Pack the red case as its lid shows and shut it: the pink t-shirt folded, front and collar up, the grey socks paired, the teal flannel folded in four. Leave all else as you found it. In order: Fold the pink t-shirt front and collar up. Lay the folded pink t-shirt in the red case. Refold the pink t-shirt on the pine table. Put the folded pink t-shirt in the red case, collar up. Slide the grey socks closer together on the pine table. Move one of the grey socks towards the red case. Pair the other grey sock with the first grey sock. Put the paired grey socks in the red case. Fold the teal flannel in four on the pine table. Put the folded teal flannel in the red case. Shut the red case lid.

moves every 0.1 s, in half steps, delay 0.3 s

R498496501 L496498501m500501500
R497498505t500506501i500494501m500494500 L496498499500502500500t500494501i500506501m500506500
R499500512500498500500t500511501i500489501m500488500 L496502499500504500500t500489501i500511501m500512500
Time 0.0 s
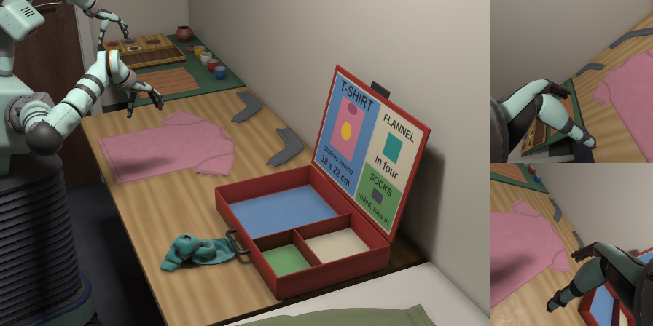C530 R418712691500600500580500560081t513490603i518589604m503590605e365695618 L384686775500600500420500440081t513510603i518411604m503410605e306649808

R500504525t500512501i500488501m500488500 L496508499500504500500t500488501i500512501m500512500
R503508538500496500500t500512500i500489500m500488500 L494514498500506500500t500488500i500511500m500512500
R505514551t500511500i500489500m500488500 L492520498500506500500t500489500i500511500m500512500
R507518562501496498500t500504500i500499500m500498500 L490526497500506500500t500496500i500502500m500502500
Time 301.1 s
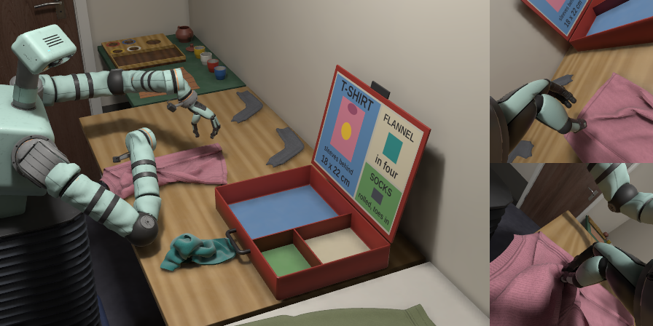C530 R405766698495598517472482594000t513531605i518542605m503539605e426752602 L461746713495600501400495502034t513484605i518437605m503437605e385719761

Re529406493
Re521418499
hold
hold
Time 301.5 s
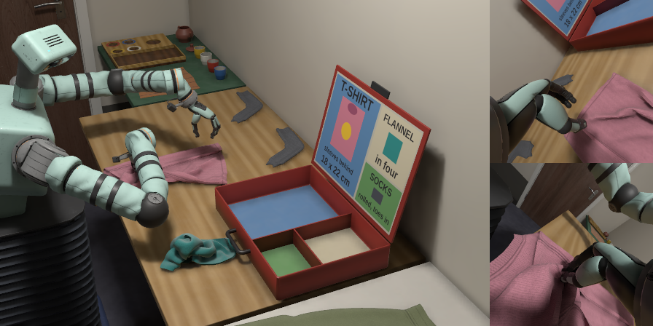C530 R406766698495598517472482594000t513531605i518542605m503539605e434732599 L461746713495600501400495502034t513484605i518437605m503437605e385719761

R498498499
hold
hold
Le499488502
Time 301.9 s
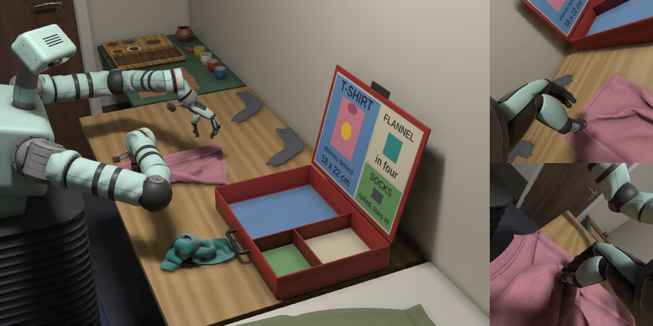C530 R406766698495598517472482594000t513531605i518542605m503539605e435726599 L461746714495600501400495502034t513484605i518437605m503437605e385719761

Le498464508
L496496499e497448510
Le496442507
Le498442501
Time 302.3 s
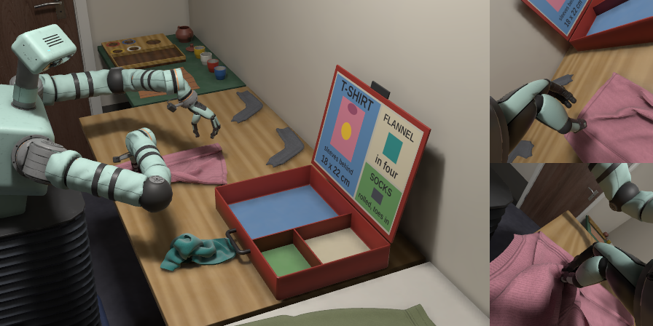C530 R406766698495598517472482594000t513531605i518542605m503539605e435726599 L461746713495600501400495502034t513484605i518437605m503437605e384715762

Le499458498
hold
hold
hold
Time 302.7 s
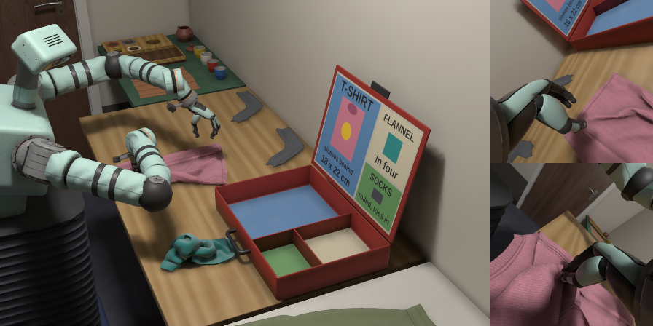C530 R406766698495598517472482594000t513531605i518542605m503539605e435726599 L461746713495600501400495502034t513484605i518437605m503437605e383703763

L503502490
L508506475501498498500
L515514458501496496500
L521520443499496496500
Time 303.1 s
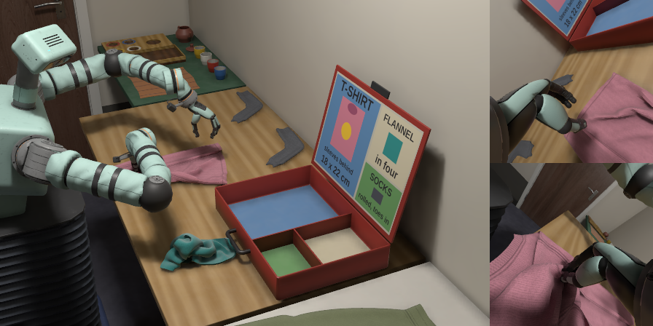C530 R406766698495598517472482594000t513531605i518542605m503539605e435726599 L461746713495600500400495502034t513484605i518437605m503437605e384703762

L523526434499496498500
L525532428499496496500
L526534432499494496500
L522534440499494496500
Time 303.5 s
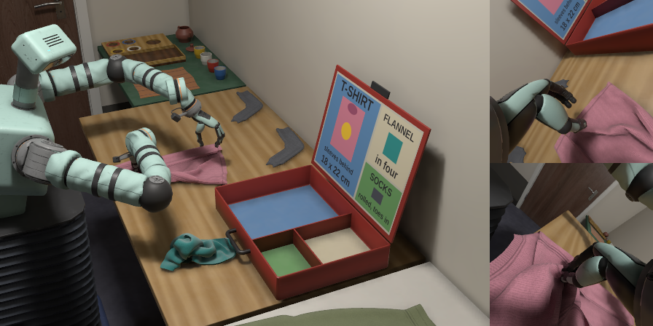C530 R406766698495598517472482594000t513531605i518542605m503539605e435726599 L466751701496600500400496499034t513484605i518437605m503437605e389705752

L516532453500496494500
L510532470
L502534486501498498500
L499534498501498498500
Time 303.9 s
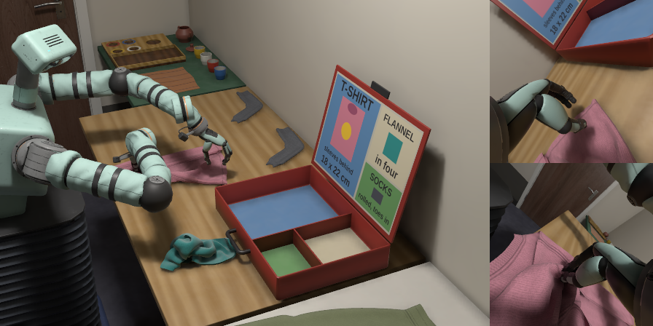C530 R406766698495598517472482594000t513531605i518542605m503539605e435726599 L472759688499600500400499495034t513484605i518437605m503437605e393711737

L498534501
L496532501
L496526501
L498516501
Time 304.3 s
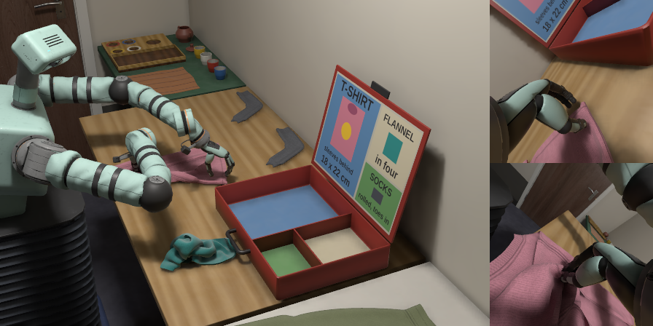C530 R406766698495598517472482594000t513531605i518542605m503539605e435726599 L473768686500600500400500494034t513484605i518437605m503437605e393715734

L498506501
L496502501
hold
hold
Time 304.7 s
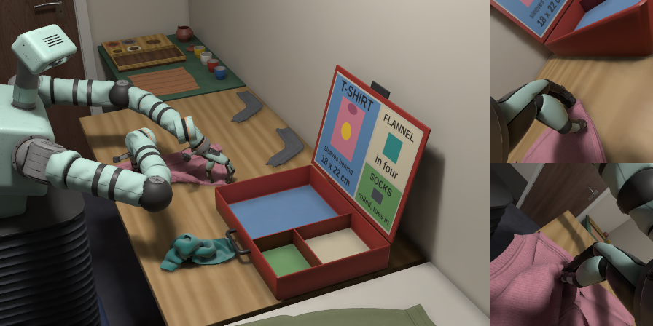C530 R406766698495598517472482594000t513531605i518542605m503539605e435726599 L473772686500600500400500494035t513484605i518437605m503437605e393718734

Ri496473483 Lt500497500i500503500m500503500
Lt500494500i500505500m500505500
Li500505500
Li500506500m500505500
Lt500495500i500506500m500505500
Lt500495500i500506500m500505500
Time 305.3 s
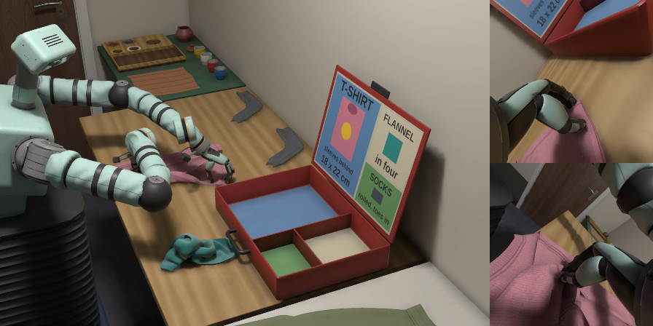C530 R406766698495598517472482594000t513531605i518542605m503539605e435726599 L473772686500600500400500494029t512482605i518441605m503441605e393718733

Lt500495500i500506500m500505500
Lt501494500i500506500m500505500
Lt501494500i500506500m500505500
Lt501493499i500506499m500505500
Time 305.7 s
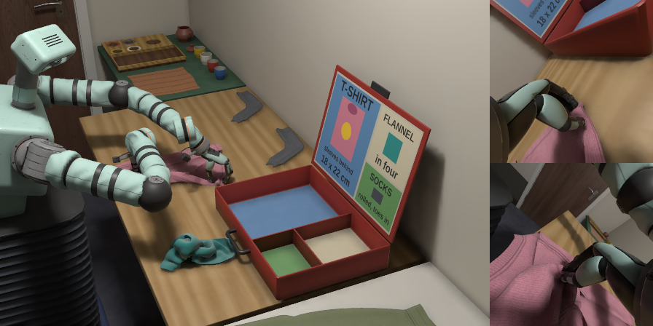C530 R406766698495598517472482594000t513531605i518542605m503539605e435726599 L473772686500600500400500494020t512479605i518448606m503446605e393718733

Lt501492499i500506499m500505500
Li500506499m500505500
Lt500499500m500505500
Li500504499m500505500
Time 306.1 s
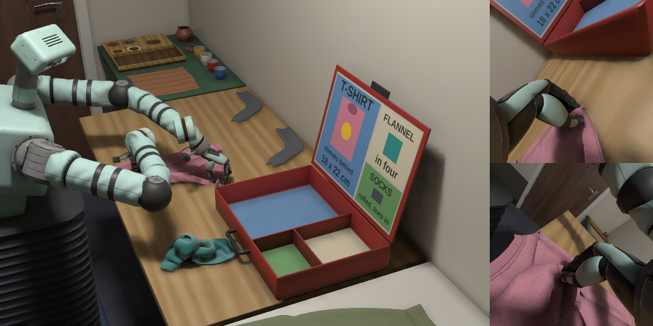C530 R406766698495598517472482594000t513531605i518542605m503539605e435726599 L473772686500600500400500494009t512475605i518455605m503452605e393718733

Li500504499m500505500
Lt500496499i499500500m500501499
Lt502481494i499508496m501505497
Lt504468485i498518490m501509494
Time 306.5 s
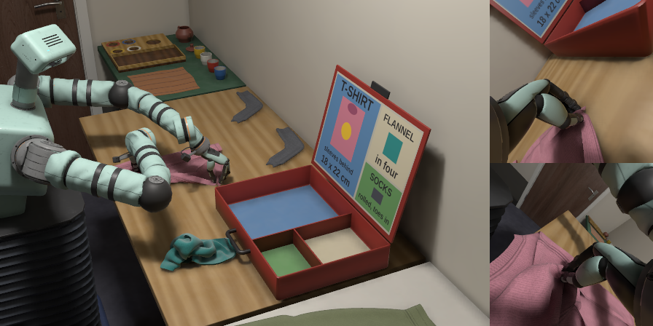C530 R406766698495598517472482594000t513531605i518542605m503539605e435726599 L473772686500600500400500494003t512474605i518459605m503458606e393718733

Lt506460477i497524485m501513492
Li497523486
hold
Li497524485
Lm501514492
hold
Lt506461477
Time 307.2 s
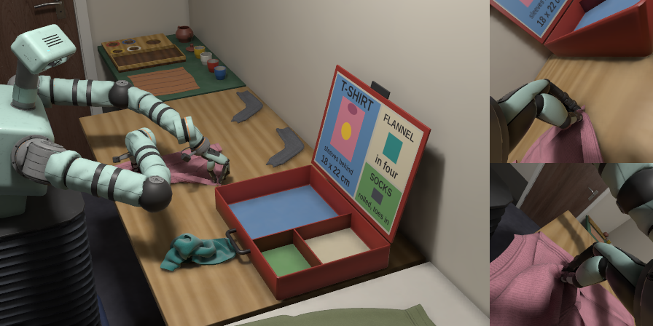C530 R406766698495598517472482594000t513531605i518542605m503539605e435726599 L473772686500600500400500494000t513472604i518460605m504459605e393718733

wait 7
L501498504494498498500
L502492507491496496500
L506484510487496495500e498496514
L510478511485494494500e498494514
L513472514483494494500
L513472514483494494500
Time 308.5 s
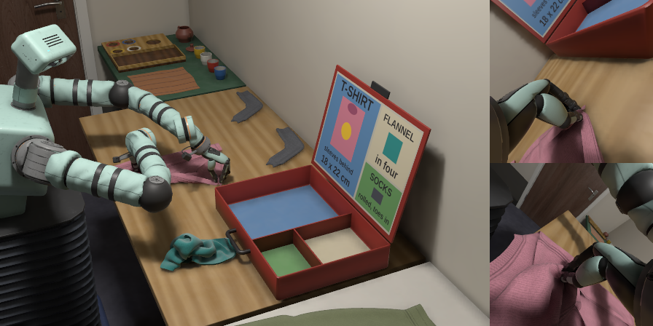C530 R406766698495598517472482594000t513531605i518542605m503539605e435726599 L474771686502600495400502492000t513472604i518460605m504459605e393718736

L512474516483494494500
L509478515483494494500
L506478516479494493500
L503480519475494492500
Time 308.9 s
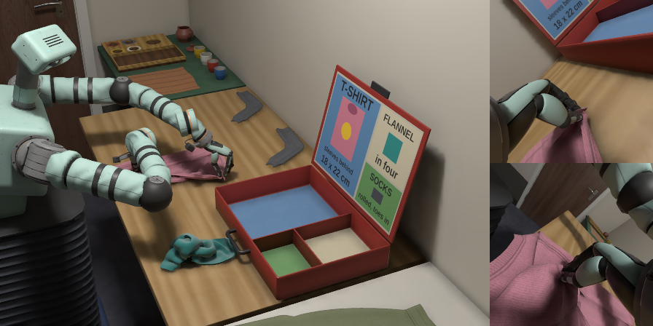C530 R406766698495598517472482594000t513531605i518542605m503539605e435726599 L477766689507598483401505487000t513472604i518460605m504459605e392717740

L500484525475494493500
L499484527475494493500
L497486528473494491500
L494486530473494491500
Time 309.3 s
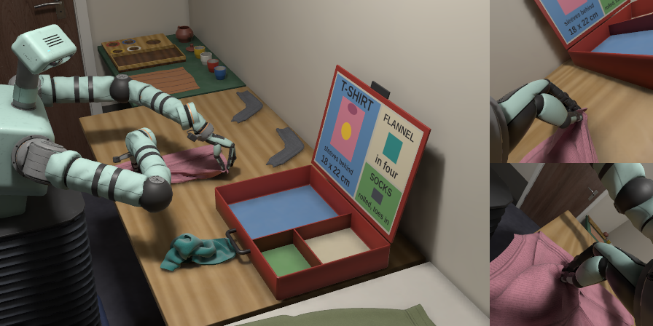C530 R406766698495598517472482594000t513531605i518542605m503539605e435726599 L479762692513594468402507481000t512472604i518460605m504459605e390719748

L494490530475494493500
L493496527475494493500
L494500523477494494500e483520527
L494502521477496494500
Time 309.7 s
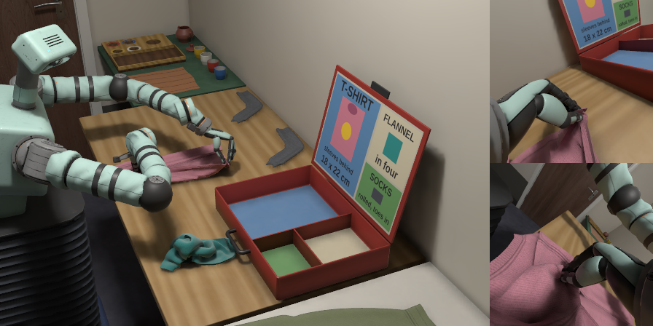C530 R406766698495598517472482594000t513531605i518542605m503539605e435726599 L479759698520585451404509475000t512472604i518460605m504459605e386723757

L493504519477496494500
L493506519478496496500
L493508519478496496500
L493510519479496494500
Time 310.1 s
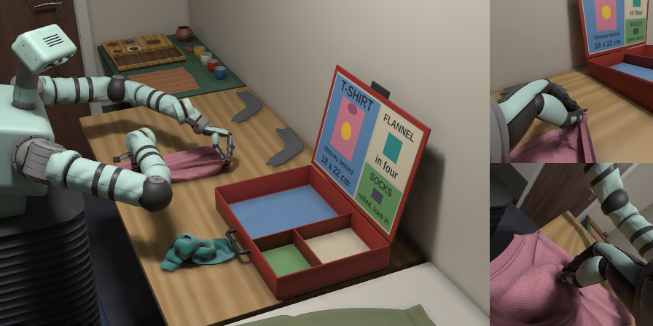C530 R406766698495598517472482594000t513531605i518542605m503539605e435726599 L479759702526574438405508470000t512472604i518460605m504459605e382728764

L492510516479496494500
L492510516479496494500
L491512518480496497500t506460477
L491516518482498497500
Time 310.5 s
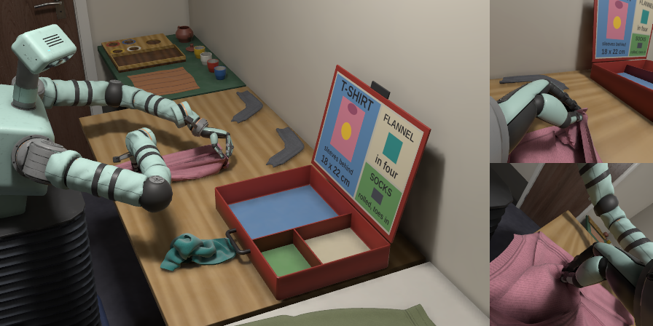C530 R406766698495598517472482594000t513531605i518542605m503539605e435726599 L478761706530562428406506466000t512472604i518460605m504459605e377734767

L491516518482498497500
L491516518482498497500i497525485
L492512516484498498500
L493506511488498497500i496525484m501515491
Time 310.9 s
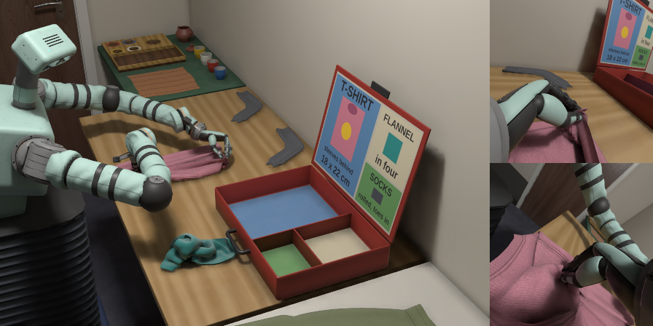C530 R406766698495598517472482594000t513531605i518542605m503539605e435726599 L477764710533550420407503463000t512471604i518460605m504459605e374739769

L495504505494498498500t507459476
hold
hold
Lm501515491
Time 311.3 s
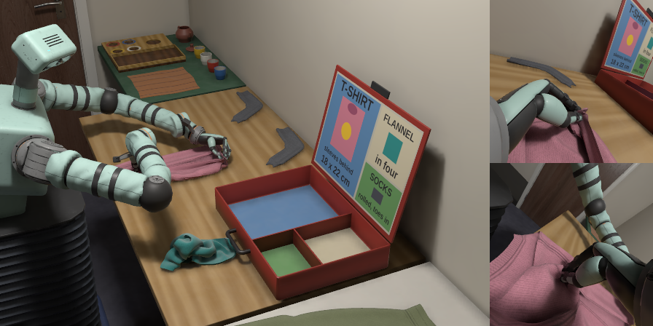C530 R406766698495598517472482594000t513531605i518542605m503539605e435726599 L476767713535541416408500462000t512472605i518461605m504459605e371741771

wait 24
Lt507459476
hold
R495498505500502500500 L496496501
R492500508498504499500 L493496504
R489500510498504499500 L492498508
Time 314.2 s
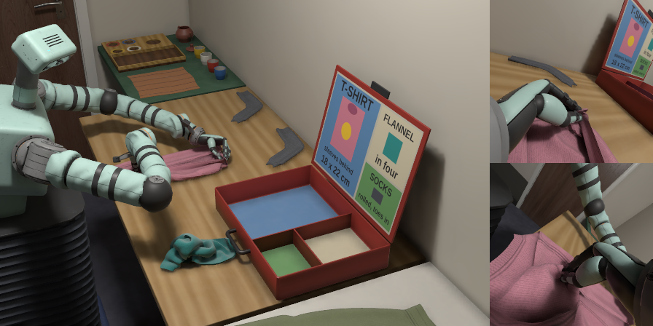C530 R406766698495598517472482594000t513531605i518542605m503539605e435726599 L476767713535540416408500461000t512472605i518461605m504459606e371741771

R489500510500504500500 L492498508
R492498506
Li496525484
hold
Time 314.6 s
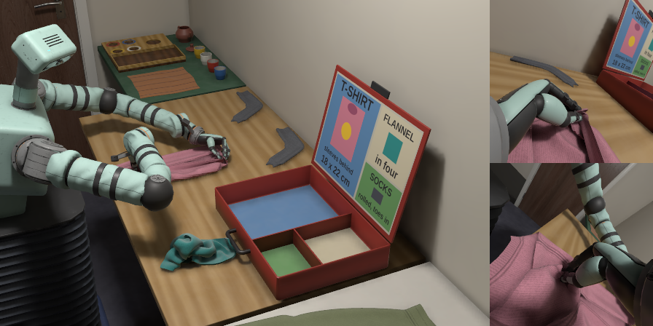C530 R404766700495598517475483595000t513531605i518542605m503539605e436727601 L475768715535540416408500461000t512472605i518461605m504459606e371741772

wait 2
Rt505537479i497476486m502490493 Lt506463480i497521487m501512492
Rt502519491i499493495m501503498 L496496499t503481492i499504497m500499498
Rt500495498i500512500m500515500 Lt502504499i500484501m500485500
Rt500485500i500518500m500518501 Lt502514500i500478501m500482500
Rt500482500i499519499m501518500 Lt502517500i500477499m500483499
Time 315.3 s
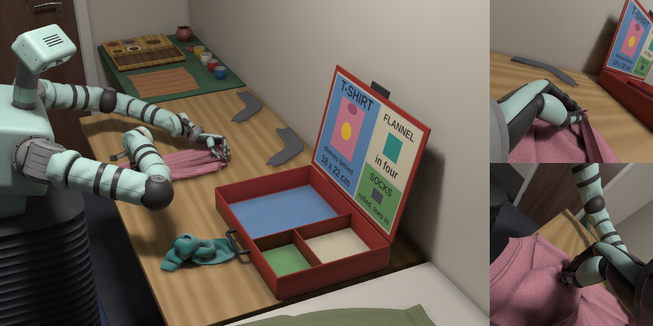C530 R404766700495598517475482595000t513532605i518543606m503541605e436728602 L475768715535540416408500461000t511471605i518460605m503458606e371741772

Rt500487500i499512499m501511500 Lt500512500i500487499m500489499
Rt500496500i500504500m500504500 Lt500504500i500496500m500494500
Ri500500501 Lm500498501
hold
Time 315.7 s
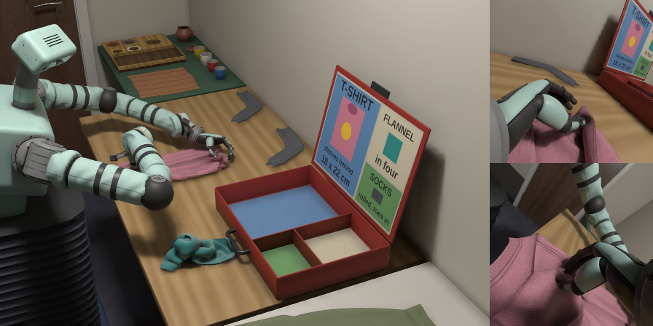C530 R404766700495598517475482595032t513517604i518562605m504561605e436728602 L475768715535540416408500461035t513485604i518436604m503438605e371741772

L494496498
L494496500
R496496501 L495494503
hold
R498496501 L494496500
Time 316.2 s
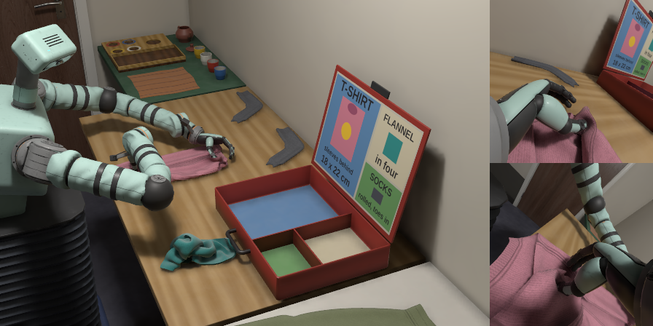C530 R404766700495598517475482595033t513517604i518562605m503562605e436728602 L475768715535540416408500461036t513485604i518436605m503436606e370741772

L494496500
L494496500
hold
L496496499
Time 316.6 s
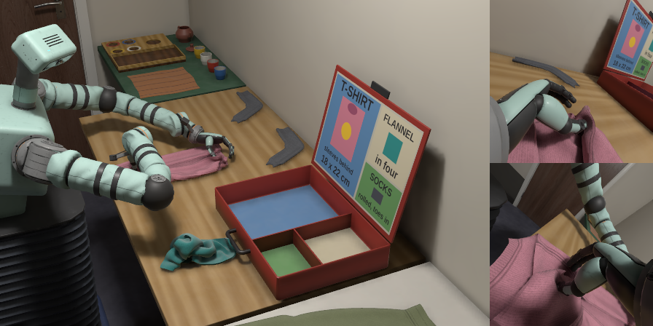C530 R404766700495598517475482595033t513517604i518562605m503562605e436728602 L475767716535540416408500461036t513485604i518436605m503436606e370740773

L496494499
hold
hold
hold
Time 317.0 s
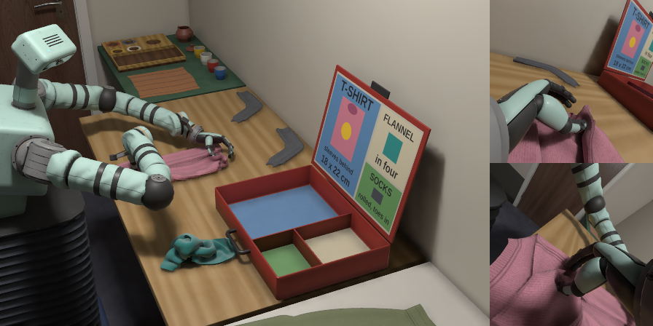C530 R404766700495598517475482595033t513517604i518562605m503562605e436728602 L474767717535540416408500461036t513485604i518436605m503436606e370740773

hold
hold
L493496496
hold
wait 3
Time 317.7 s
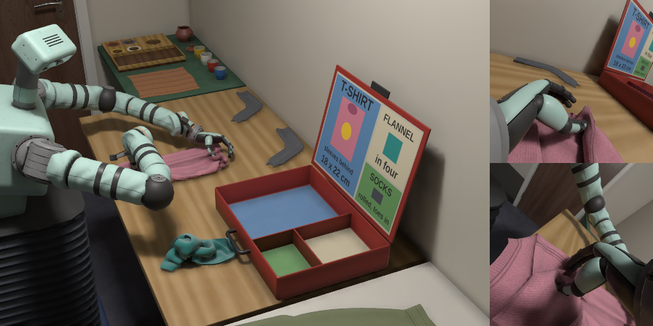C530 R404766700495598517475482595033t513517604i518562605m503562605e436728602 L474767717535541416408500461036t513485604i518436605m503436606e370740773

hold
R498488499499502498500 L493494504
R498476499 L491492512
R498464499496502499500 L486490521
R498458499496504499500 L483488527
R501456498496504499500 L482486528e496458524
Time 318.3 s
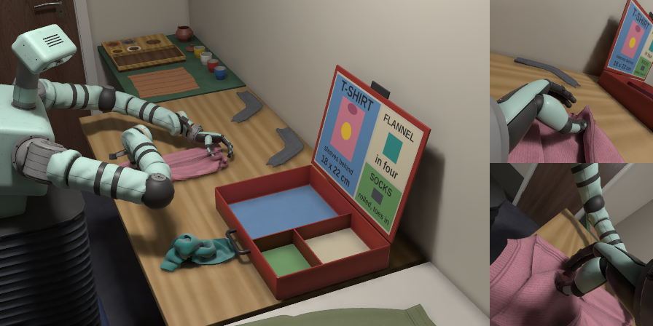C530 R404764700496599516476483596033t513517604i518562605m503562605e436726602 L474767718535541416408500461036t513485604i518436605m503436606e369739775

R503458497496504499500 L483486527502500501500e498452522
R510464492498510499500 L484484523512502503500e497452518
R521470489498518501500 L483480518524506504500e498452514
R536474482496522501500 L481474516528508503500e498452514
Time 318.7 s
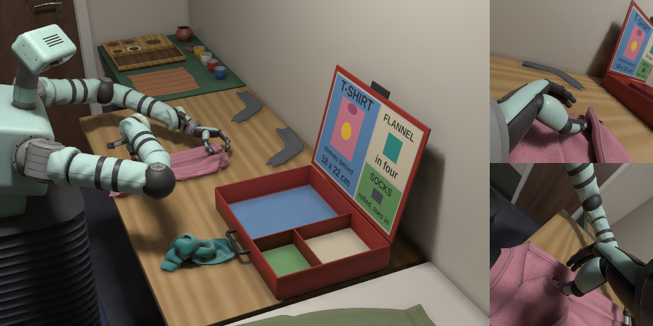C530 R405755700497599513479486597033t513517604i518562605m503562605e438718604 L471765725536541416408500461036t513485604i518436605m503436606e367732780

R549474480496524499500 L479474517530506504500e496454514
R561474481496524499500 L479474517530506506500e495456511
R567476480496522499500 L479472515528506505500e496456509
R569480481496522499500 L479476511528506505500
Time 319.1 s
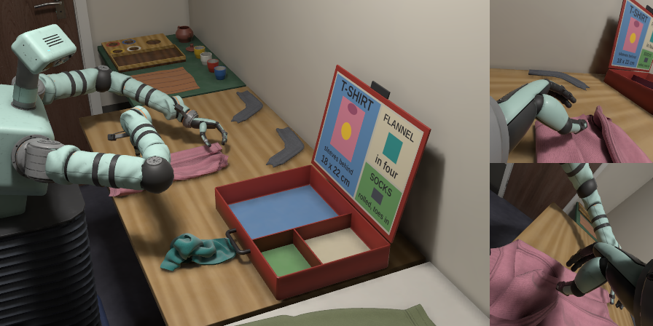C530 R413749697499599511494489599033t513517604i518562605m503562605e437712598 L468761730531558424406505466036t513485604i518436605m503436606e365722784

R570482485496522499500 L481476510530506504500
R567486495496522499500 L485478509530506504500
R561492503496524499500 L487480503528506505500
R557496513496524499500 L489484501527508507500
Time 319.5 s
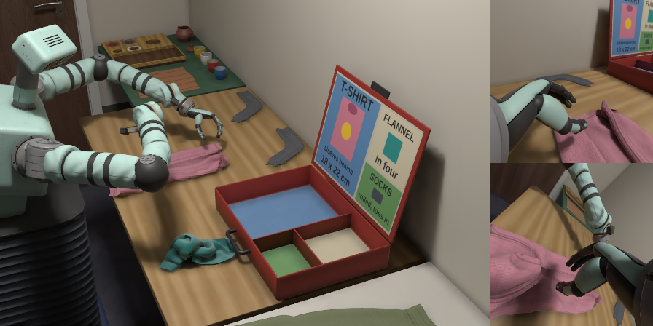C530 R428745693500600509511491599033t513517604i518562605m503562605e435707593 L464756734526574438405509471036t513485604i518436605m503436606e364713786

R555500518496524499500 L492486500529510508500
R559504521498526501500e509500535 L492486498529512508500
R564506525498528499500e509500537 L493486496529512508500
R566508525496528499500 L493486496529512508500
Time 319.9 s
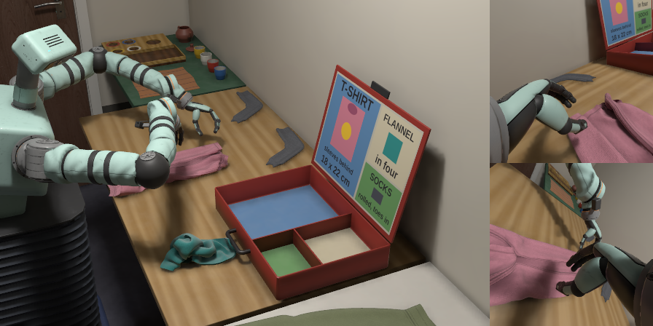C530 R442745695501600505529495595033t513517604i518562605m503562605e436706596 L462754736519587454403510479036t513485604i518436605m503436606e365706785

R565510527498526499500 L493488496530512510500
R563512527498526499500 L495490497529512509500
R558512523498526499500 L495490497527510507500
R550510521498524499500 L495490497525510507500
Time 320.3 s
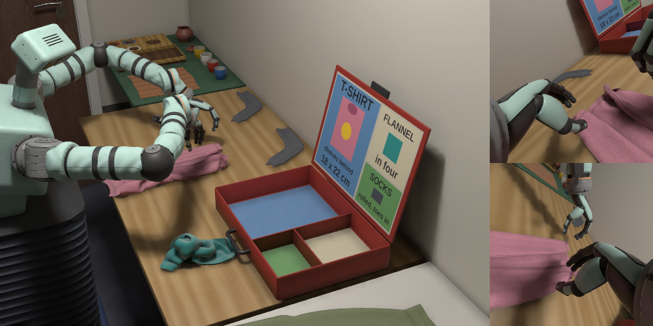C530 R457747700500600503548497588033t513517604i518562605m503562605e438707605 L460752736510596473401507490036t513485604i518436605m503436606e368700781

R541508517498522499500 L495492497523510506500
R528504513499518498500 L495494497521508506500
R516502508499514498500 L497494497517506505500
R507500504498510499500 L499494498510504503500
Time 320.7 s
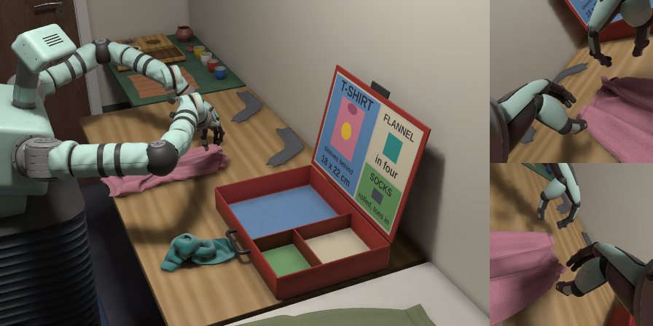C530 R469750705499600501563500577033t513517604i518562605m503562605e439708614 L460751736503600491400503500036t513485604i518436605m503436606e371696777

hold
R496496501501500498500
hold
hold
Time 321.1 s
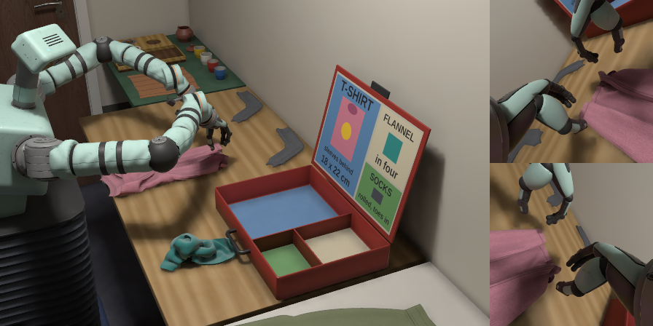C530 R472751706500600500569501572033t513517604i518562605m503562605e439707617 L459751736500600500400500503036t513485604i518436605m503436606e373695776

hold
hold
L498498499
hold
L498498499
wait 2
R498506499t500497500i500503500m500503500 L501506498t500502500i500497500m500497500
R498516499500498500500t500495500i500505500m500505500 L502518499500502500500t500503500
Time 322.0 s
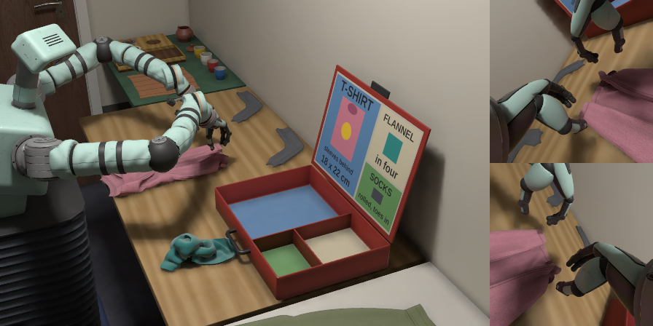C530 R472751706500600500569500573033t513517604i518562605m503562605e439707616 L460751736500600499400500503036t513485604i518436605m503436606e373695776

R496528499500496500500i500504500 L505532497
R496536499500496500500 L507540496502504501500
R498536499 L505540495
R496534499500498500500 L503538497501502498500
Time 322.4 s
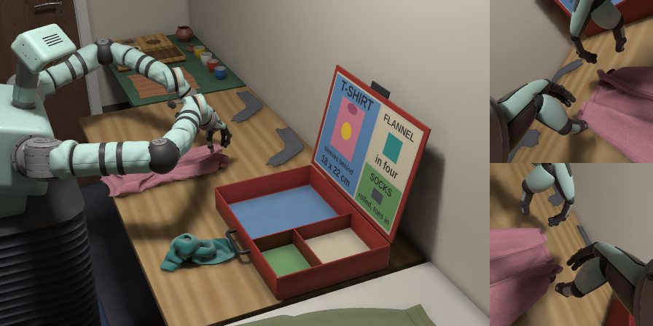C530 R472755706500600500568500574041t513513604i518566605m503566605e439710616 L461755736500600499400500503041t513487604i518434605m503434606e374698775

R496530499 L501532498
R496528501 L498526499e508516494
R495526505 L496524499
R494526507 L496522499
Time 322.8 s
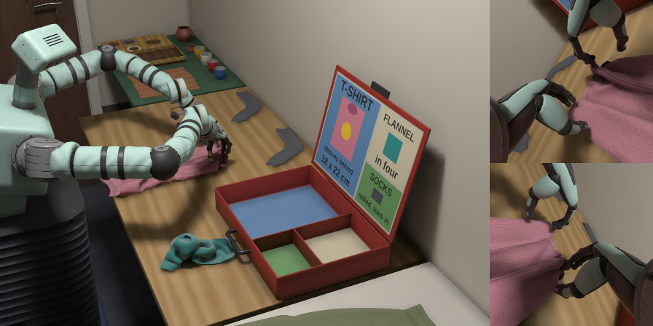C530 R472763706500600500566500575042t513512604i518566605m503567605e439715616 L462764735500600500400500506042t513488604i518434605m503433606e376703774

R496524507 L498520499
R496520507 L498516499500502500500
R495514505 L498510499
R495508503 L498508499
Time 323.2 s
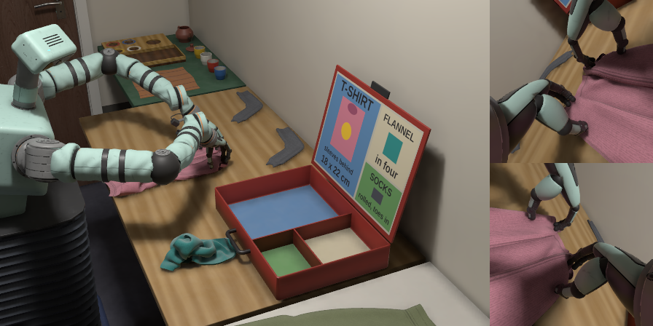C530 R471769708500600500567500575042t513512604i518566605m503567605e439718618 L462770735501600500400501505042t513488604i518434605m503433606e376706773

R496508501 Lt499500500
R498508501
hold
Ri501501500
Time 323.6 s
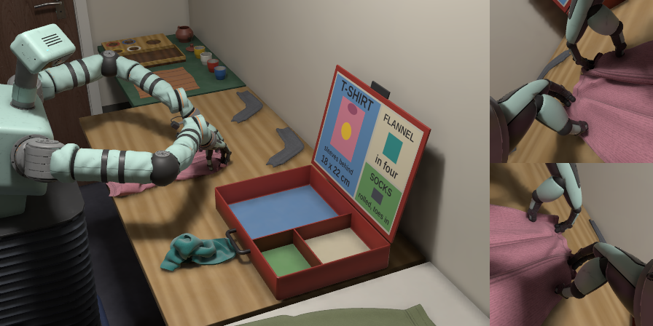C530 R471771708501600500567499575042t513512604i517566605m503567605e439720619 L462771735501600500400501506042t513488604i518434605m503433605e377707773

Rt500504500i501498500m500498500 Lt500497500i500502500m500503500
Rt500506500i501495500m500495500 Lt500495500i500505500m500505500
hold
Rm500495500 L496504501t500495500i500505500m500505500
Rt501505500i500496500m500495500 Li500505500m500505500
Ri500496500m500495500 Lt500496500i500505500m500505500
Rt501505500i500496500m500495500 Lt500495500i500505500m500505500
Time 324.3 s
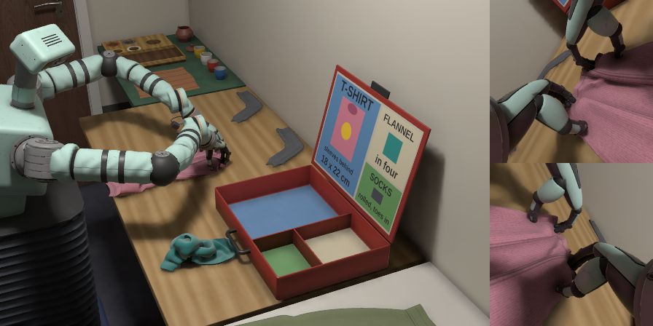C530 R471771709501600500567499575036t512515604i518564605m503562605e439720619 L462771735501600500400501506036t513486604i518437605m503437605e377707773

Rt500505500i500496500m500495500 Li500505500m500505500
Rt500505500i500496500m500495500 Lt500495500i500505500m500505500
Rt500505500i500496500m500495500 Lt500494500i500505500m500505500
Rt500506500i500496500m500495500 Li500505500m500505500
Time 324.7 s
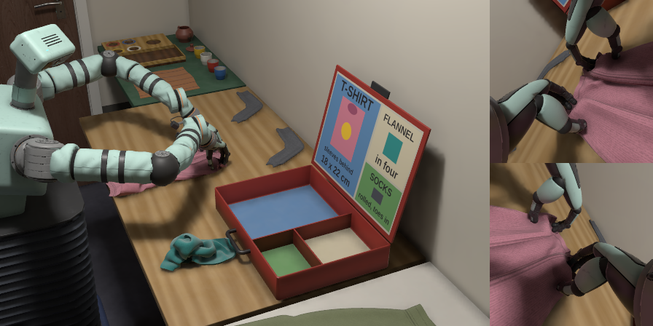C530 R471771709501600500567499575029t512517605i517562605m503557605e439720619 L462771735501600500400501506029t513484605i518442605m503443605e377707773

R499508498t500506500m500494500 Lt500494500i500506500m500505500
Rt500507499i500496500m500494499 Lt500493500i500506500m500505500
Rt501507499i500496500m500494499 Lt500493500i500506500m500505500
Rt501507499i500496500m501494499 Lt500492499i500507499m500505500
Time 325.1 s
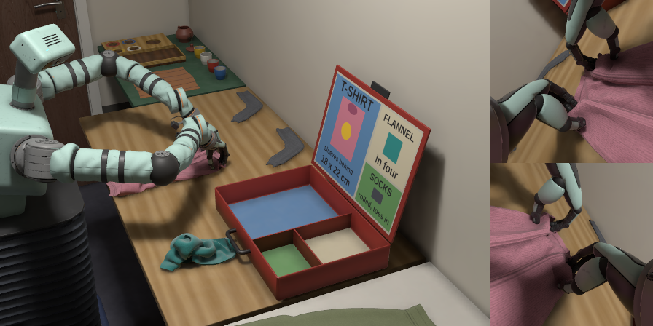C530 R470771709501600500567499575022t512521605i517559605m503552606e439720619 L462771735501600500400501506020t513480605i518447606m503448605e377707773

Ri500496500m501494500 Lt500491499i500508499m500506500
Rt500506499i500495500m500494499 Lt500491499i500507499m501506499
Rt500506500i500495500m500495499 Lt500497499i500507499m501507499
Rt500506500i500495500m500499499 Li500507498m500507499
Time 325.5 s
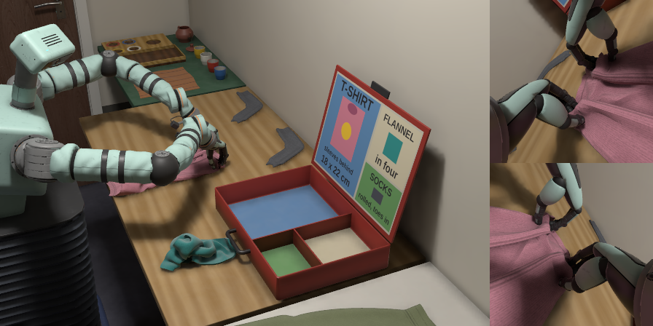C530 R470771709501600500567499575014t513525605i517557605m503547606e439720619 L462771735501600500400501506010t513476605i518453606m503453606e377707773

Rt500502499i500499500m500498499 Lt500495499i500503499m500502499
Rt502518493i500489496m501491496 Lt501480494i499510496m500505497
Rt504531485i499479491m501486493 Lt503466485i497518490m501509494
Rt506538478i499474488m501484491 Lt505457476i496525485m501514492
